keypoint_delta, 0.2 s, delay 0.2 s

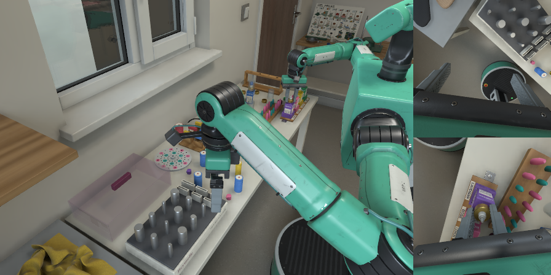R 417 681 1334, 0 100 -1, -100 0 0, 27. L 21 468 490, -2 100 -1, 3 1 100, 110. Base. Camera 783, 0 56 83, 100 0 0

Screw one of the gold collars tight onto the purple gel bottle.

R500500499467501487533501515 L500500500 B500500500
